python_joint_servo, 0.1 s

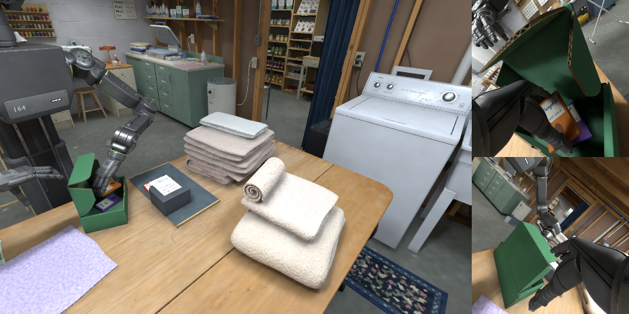R joints 64 73 -85 110 142 -49 -88, 402 -185 221, 0 42 -91, 0 91 42, 81, tips 12 -10 103, 18 88 104, 3 89 105, -10 90 102, -24 88 86. L joints 35 35 -65 108 69 -56 -28, 370 5 88, -8 -9 -99, -9 99 -8, 81, tips 12 11 103, 17 -84 106, 3 -87 105, -10 -84 102, -24 -83 88. Torso joints 778. Base. Camera 1129 -384 654, -40 76 -51, 88 48 3
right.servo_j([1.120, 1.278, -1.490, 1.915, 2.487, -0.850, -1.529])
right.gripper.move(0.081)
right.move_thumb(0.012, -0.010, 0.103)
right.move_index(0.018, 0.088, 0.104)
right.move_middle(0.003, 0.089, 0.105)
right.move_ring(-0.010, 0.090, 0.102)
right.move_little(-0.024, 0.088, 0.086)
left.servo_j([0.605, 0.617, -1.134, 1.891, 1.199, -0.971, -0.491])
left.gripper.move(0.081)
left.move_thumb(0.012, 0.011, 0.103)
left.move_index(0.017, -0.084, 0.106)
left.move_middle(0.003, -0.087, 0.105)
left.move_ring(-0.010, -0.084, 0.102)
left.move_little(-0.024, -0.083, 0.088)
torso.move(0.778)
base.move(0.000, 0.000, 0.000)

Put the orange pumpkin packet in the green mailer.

right.servo_j([1.120, 1.278, -1.490, 1.914, 2.487, -0.851, -1.530])
right.move_thumb(0.012, -0.010, 0.104)
right.move_index(0.018, 0.088, 0.105)
right.move_ring(-0.010, 0.089, 0.102)
right.move_little(-0.023, 0.088, 0.086)
left.servo_j([0.556, 0.561, -1.197, 1.825, 1.029, -0.923, -0.474])
left.gripper.move(0.070)
left.move_thumb(0.013, -0.001, 0.106)
left.move_index(0.017, -0.077, 0.107)
left.move_ring(-0.011, -0.083, 0.102)
left.move_little(-0.024, -0.083, 0.089)
